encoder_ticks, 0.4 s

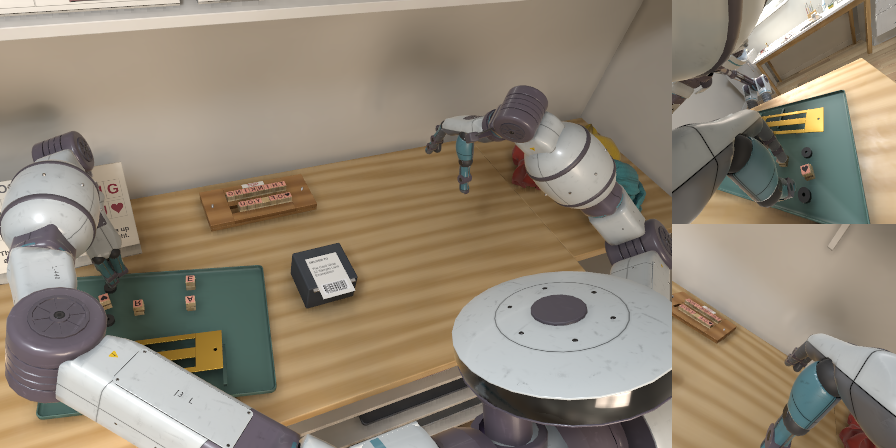R joints 107 55 -40 117 -116 101 -135, 720 -283 246, 0 0 -100, 100 0 0, 119, tips 21 -14 152, 30 130 154, 6 130 155. L joints 141 47 -115 59 125 -115 -148, 765 486 91, 1 -1 -100, 94 34 0, 16, tips 21 -33 153, 23 -83 155, 9 -54 93. Torso joints 277. Base. Camera -14 418 1018, 60 -35 -72, -39 -91 12
3265,2676,1590,3375,726,3201,516,119,21,-14,152,30,130,154,6,130,155,3654,2587,736,2725,3471,742,361,16,21,-33,153,23,-83,155,9,-54,93,277,0,0,2048

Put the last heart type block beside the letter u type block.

3264,2677,1590,3376,726,3200,516,119,21,-14,152,30,130,154,6,130,155,3648,2590,708,2741,3429,746,281,15,21,-32,154,23,-83,155,9,-54,92,277,0,0,2048
